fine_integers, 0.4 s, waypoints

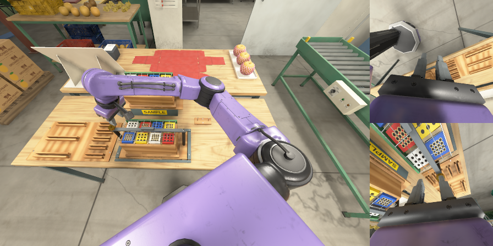R 525 59 235, 24 18 -95, -61 79 -1, 38. L 309 385 322, 0 0 -100, 94 35 0, 26. Base. Head -31 57. Camera 111 -35 665, 47 -28 -83, -51 -86 0
52469,5929,23547,-9169,26978,1328,3814,30940,38468,32199,17951,25758,-33,2594,0,0,0,-5355,9868

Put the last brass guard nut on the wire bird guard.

48603,-10929,23613,-12447,26598,1355,4614,30948,38366,32238,17956,25767,-9,2594,3,0,-5,-5353,9867
